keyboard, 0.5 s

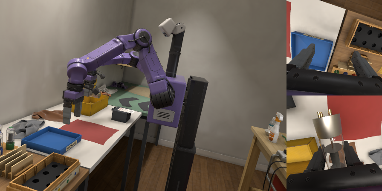R -294 362 1419, 0 100 0, -20 0 -98, 46. L -252 355 936, 0 100 0, -14 0 -99, 94. Base. Camera 554, 4 22 98, 99 -17 0

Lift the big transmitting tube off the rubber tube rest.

R> s1 x4 L> d1 s2 B 3 0 -5.4
